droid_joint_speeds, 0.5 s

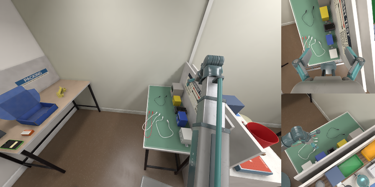R joints 2 121 95 84 0 -97 -2, 689 -22 491, 41 -1 -91, 0 -100 1, 96. Torso joints 676. Base. Camera 37 195 877, 74 23 -63, 29 -96 0

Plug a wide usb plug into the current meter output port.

[0.00, 0.00, 0.000, 0.000, 0.00, 0.00, 0.00, 0.00, 0.000, -0.055, 0.312, -0.193]
